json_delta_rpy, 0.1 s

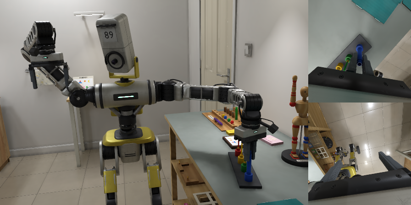R 282 -289 398, 0 0 -100, 0 -100 0, 110. L 499 435 110, 0 0 -100, 30 -95 0, 15. Base. Camera 1336 -9 559, -96 11 -24, 13 99 -5

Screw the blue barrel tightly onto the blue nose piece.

{"left": {"rotation": {"roll": 0.0, "pitch": 0.0, "yaw": -0.7}, "grip": 0.24}}
